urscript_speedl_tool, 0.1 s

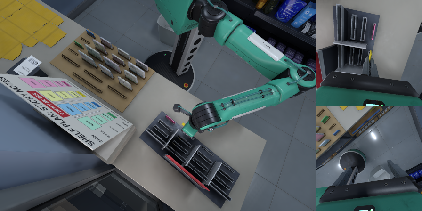R -343 455 999, 0 100 0, -51 1 86, 110. L 188 662 124, 0 100 1, 64 0 77, 2. Base. Camera 795, 7 94 32, 100 -8 0

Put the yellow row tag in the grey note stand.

speedl(in_tool([0.000, 0.000, 0.000, 0.00, 0.00, 0.00]), a=5) # right
rq_move(0) # right
speedl(in_tool([-0.108, 0.009, 0.131, 0.01, -0.03, 0.01]), a=5) # left
rq_move(255) # left
set_base([0.000, 0.000, 0.00])
